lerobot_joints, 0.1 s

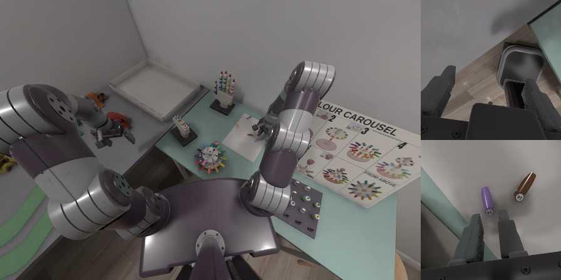R joints 28 54 -14 119 0 21 37, 401 -372 36, 0 0 -100, 91 42 0, 23. L joints 27 4 35 96 0 46 -27, 379 351 183, 1 0 -100, 0 -100 0, 94. Torso joints 781. Base. Camera 9 -10 744, 50 -7 -86, -14 -99 0
{"right_j1.pos": 28.4, "right_j2.pos": 54.2, "right_j3.pos": -14.3, "right_j4.pos": 119.3, "right_j5.pos": 0.1, "right_j6.pos": 20.8, "right_j7.pos": 36.6, "right_grip.pos": 25, "left_j1.pos": 27.2, "left_j2.pos": 3.6, "left_j3.pos": 34.6, "left_j4.pos": 95.7, "left_j5.pos": 0.1, "left_j6.pos": 45.5, "left_j7.pos": -27.3, "left_grip.pos": 100, "t1.pos": 780.9, "forward.pos": 0.0, "left.pos": 0.0, "turn_left.pos": 0.0}

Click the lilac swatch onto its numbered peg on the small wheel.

{"right_j1.pos": 28.4, "right_j2.pos": 54.8, "right_j3.pos": -14.1, "right_j4.pos": 118.9, "right_j5.pos": 0.1, "right_j6.pos": 20.2, "right_j7.pos": 36.6, "right_grip.pos": 25, "left_j1.pos": 27.1, "left_j2.pos": 3.7, "left_j3.pos": 34.6, "left_j4.pos": 95.7, "left_j5.pos": 0.1, "left_j6.pos": 45.5, "left_j7.pos": -27.2, "left_grip.pos": 100, "t1.pos": 780.9, "forward.pos": 0.0, "left.pos": 0.0, "turn_left.pos": 0.0}
